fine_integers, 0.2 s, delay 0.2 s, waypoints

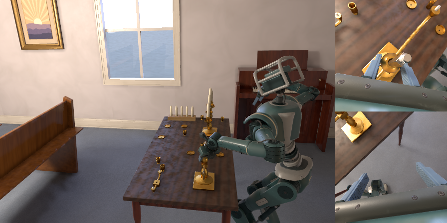R 308 -397 281, 41 0 -91, 1 -100 0, 110. L 279 403 159, 49 -29 -82, -50 -86 1, 44. Base. Camera -429 1533 930, 61 -71 -34, -76 -64 -3
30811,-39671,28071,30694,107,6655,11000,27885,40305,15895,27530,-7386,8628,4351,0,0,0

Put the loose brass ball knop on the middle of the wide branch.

30793,-39720,28083,30695,108,6661,11000,27988,40199,15675,27528,-7330,8679,6151,34,32,1
